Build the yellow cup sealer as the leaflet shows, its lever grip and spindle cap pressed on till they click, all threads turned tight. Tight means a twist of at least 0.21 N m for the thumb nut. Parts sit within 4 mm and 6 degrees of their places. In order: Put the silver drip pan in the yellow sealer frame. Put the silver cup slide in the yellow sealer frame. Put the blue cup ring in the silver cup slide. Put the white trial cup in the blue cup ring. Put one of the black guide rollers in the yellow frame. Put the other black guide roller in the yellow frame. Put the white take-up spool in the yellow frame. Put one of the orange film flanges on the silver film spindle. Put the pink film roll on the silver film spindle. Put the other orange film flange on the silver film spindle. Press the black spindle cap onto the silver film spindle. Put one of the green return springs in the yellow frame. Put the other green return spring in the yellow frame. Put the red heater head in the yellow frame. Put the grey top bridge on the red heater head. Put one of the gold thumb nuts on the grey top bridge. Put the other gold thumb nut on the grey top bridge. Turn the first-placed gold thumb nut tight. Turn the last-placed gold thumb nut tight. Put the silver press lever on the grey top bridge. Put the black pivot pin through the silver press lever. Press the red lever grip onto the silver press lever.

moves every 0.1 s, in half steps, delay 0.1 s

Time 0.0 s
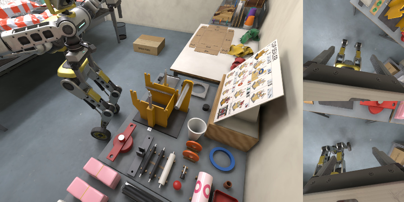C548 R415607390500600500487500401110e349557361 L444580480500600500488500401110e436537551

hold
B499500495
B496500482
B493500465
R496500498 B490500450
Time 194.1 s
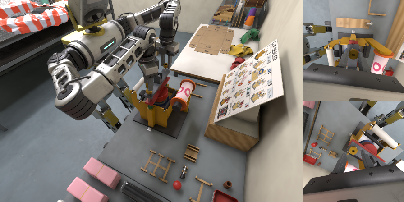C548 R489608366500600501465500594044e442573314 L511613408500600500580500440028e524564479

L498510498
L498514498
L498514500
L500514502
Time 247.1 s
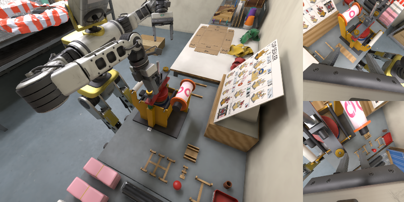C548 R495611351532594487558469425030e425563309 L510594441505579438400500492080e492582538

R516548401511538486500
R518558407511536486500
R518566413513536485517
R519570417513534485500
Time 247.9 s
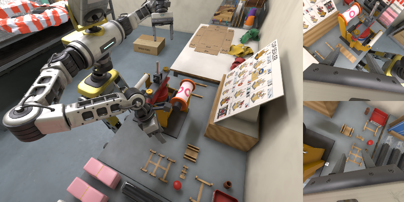C548 R502638317542589485510479403047e411579302 L510594441505579438400500492080e492582538

R519578427513528487500
R519580425513528487500
R521580425513528487500
R521578425513528487500
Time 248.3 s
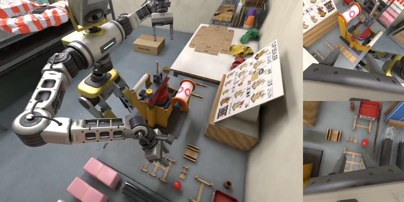C548 R507657299547587484485491402047e412588302 L510594441505579438400500492080e492582538

R519568431514524489500
R516556443512518492500
R512536463508512494500
R505516484
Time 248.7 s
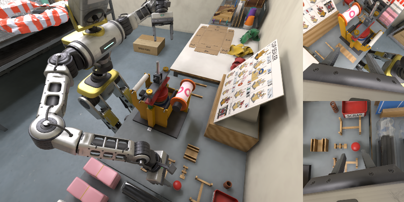C548 R510669287550585485471500404047e416593303 L510594441505579438400500492080e492582538

hold
hold
hold
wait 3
R512516496
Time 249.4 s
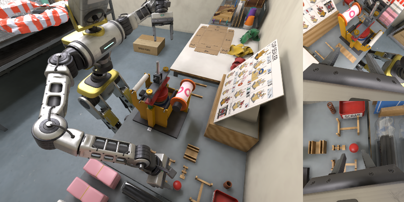C548 R510670286551585485470500405047e417595303 L510594441505579438400500492080e492582538

R522534493500502500500
R526544491
R524542489e537520516
R520534491
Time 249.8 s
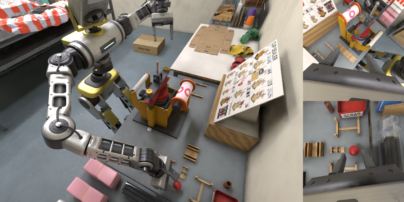C548 R515677284550585484469501405047e424599306 L510594441505579438400500492080e492582538

R516526495
R508516498
hold
hold
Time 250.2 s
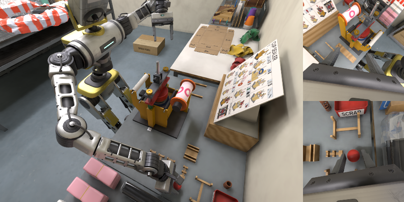C548 R517681283550585484469500405047e427602308 L510594441505579438400500492080e491582538

R500500500500500500460
R500500500500500500460
R500500500500500500460
R498500500500500500490
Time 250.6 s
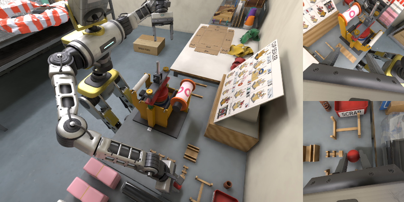C548 R517681283550585484470500405034e427602308 L510594441505579438400500492080e491582538

R498500500500500500490
R500500500500500500490
hold
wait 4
R500480506500496500500
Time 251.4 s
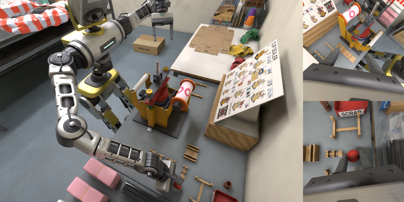C548 R517681283550585484469500405034e427602308 L510594441505579438400500492080e491582538

R499458516500490502500
R494438536500486504500
R490428556500482504500
R489422569500482504500e471452485
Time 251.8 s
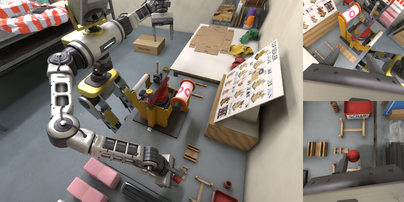C548 R516670291550586489479500402034e422595305 L510594441505579438400500492080e491582538

R489418573500484502500
R487416575500484502500
R487416575500486504500
R489416575500486504500
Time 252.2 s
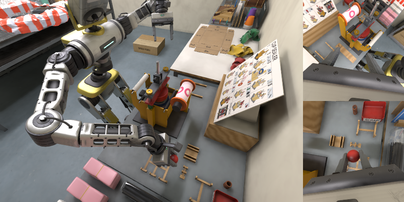C548 R513652306549587494490499401034e416587303 L510594441505579438400500492080e491581538

R489414575502486502500
R487414573502486502500e494466500
R489414573500486502500e498460502
R489414573500486502500
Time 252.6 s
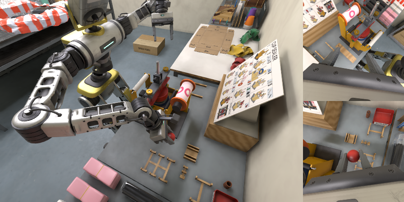C548 R511634322549587499500499400034e415579303 L510594441505579438400500492080e492582538

R489414571502486502500
R489414571502484502500
R489414571500484500500
R489414573500484500500e516458511
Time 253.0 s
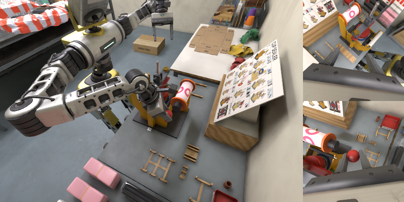C548 R508615337548588505511499401034e416572304 L510594441505579438400500492080e492582538

R489414573502482500500e517456513
R489416573502480502500
R489418575500480502500
R489420579500476500500
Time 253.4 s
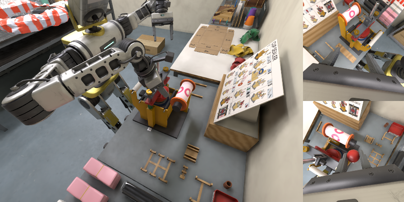C548 R505597352546588512525500403034e421563307 L510594441505579438400500492080e492582538

R490426585502474498500
R488436593504470498500
R488450601502464498500e535468527
R490468602502462496500e537476526
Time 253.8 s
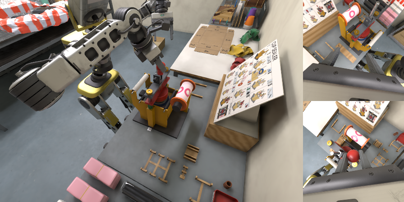C548 R503583372543587523546500411034e428556313 L510594441505579438400500492080e492582538

R492484596504462494500e537490522
R493500568504466494500
R496506538504474494500
R499504514
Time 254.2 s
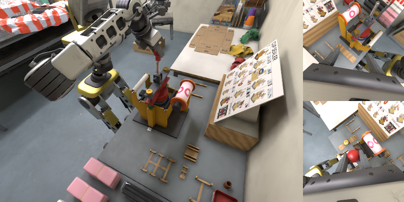C548 R501582387540585534566500425034e434556316 L510594441505579438400500492080e492582538

R500502504502496500500
R500500500
hold
hold
hold
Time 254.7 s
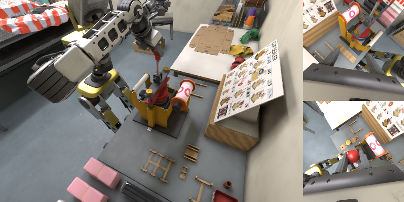C548 R501582388539585536567500426034e435556316 L510594441505579438400500492080e492582538

hold
R500506498
R500514498
R500518500
R500520500
R500522500
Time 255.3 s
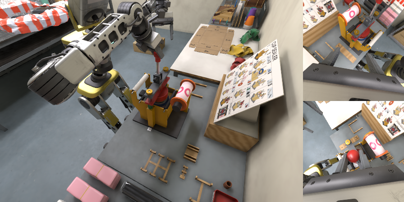C548 R501585388539585536567500426034e435558315 L510594441505579438400500492080e492582538

R500524500
R500516500
hold
hold
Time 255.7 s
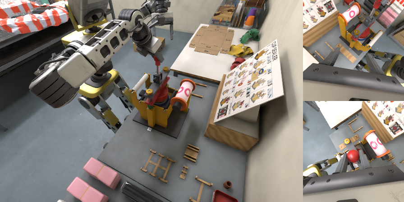C548 R501589387539585536567500426034e435560314 L510594441505579438400500492080e492582538

hold
R500506500
R502512500
R502514500
R500520500500500500500
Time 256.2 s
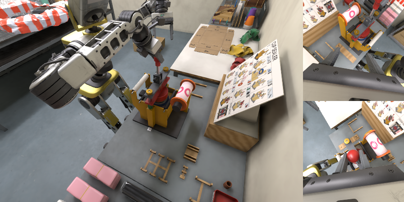C548 R501589388540584536567500426034e434560314 L510594441505579438400500492080e492582538

R500526500
R500530500
R502530500
hold
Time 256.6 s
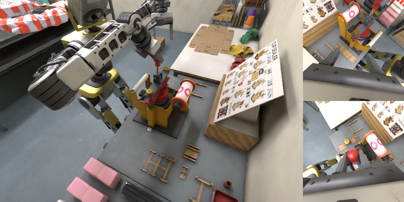C548 R501590388542583537567499426034e434561313 L509594441505579438400500492080e492582538

hold
R502520500
R502512500
R502502500e502488506
R502492500
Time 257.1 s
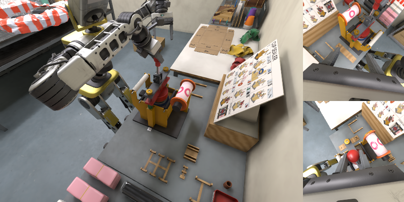C548 R501589388540584537567500426034e434560314 L510594441505579438400500492080e492582538

R500490500
hold
hold
R500494498500500500516
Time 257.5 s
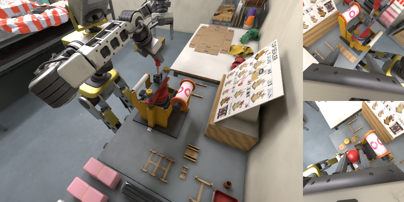C548 R501589388539585536567500426034e434559314 L510594441505579438400500492080e492582538

hold
hold
R498500500
R494490496
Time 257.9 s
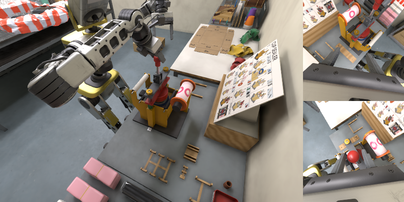C548 R501588387539584536567500426050e434559314 L510594441505579438400500492080e492582538

R483470487
R475460477
R471464473500502498500
R463482466500504498500
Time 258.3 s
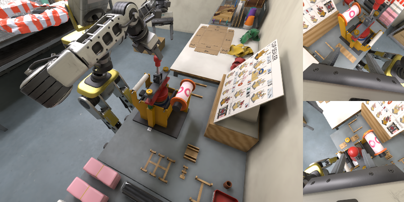C548 R497581383540584536567500426050e429558312 L510594441505579438400500492080e492582538

R450504450502506498500
R437520437502506498500
R429526429502508498500e396540464
R427528429502510498500e385542473
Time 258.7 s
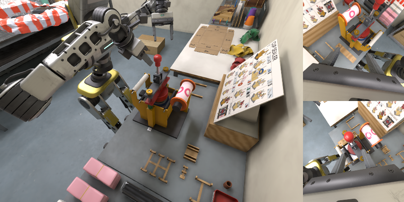C548 R484584371544583535563500422050e412564305 L510594441505579438400500492080e492582538

R429530429504512496500
R431532429504514496500
R433530431504514496500
R437528439504512496530
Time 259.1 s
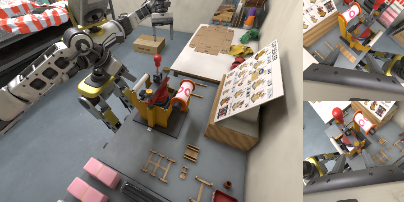C548 R469590356550580533555500417050e386576303 L510594441505579438400500492080e492582538

R448522448502510496500
R464516463
R485508485500502500500
hold
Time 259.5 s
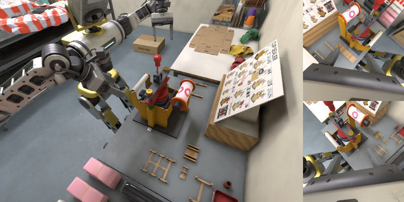C548 R461594348553579531551500414080e372582307 L510594441505579438400500492080e492582538

hold
hold
hold
hold
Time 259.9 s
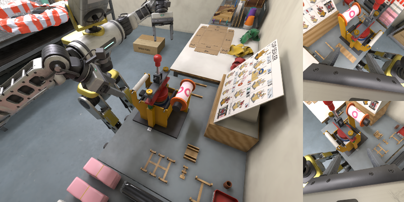C548 R462594348553579531551500414080e372582307 L510594441505579438400500492080e492582538

hold
hold
hold
hold
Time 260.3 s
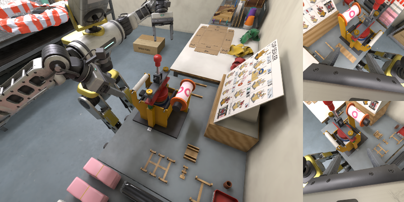C548 R462594348553579531551500414080e372582307 L510594441505579438400500492080e492582538

hold
hold
hold
hold
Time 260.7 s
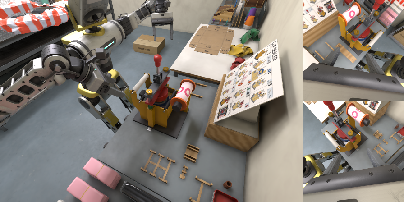C548 R462594348553579531551500414080e372582307 L510594441505579438400500492080e492582538

done
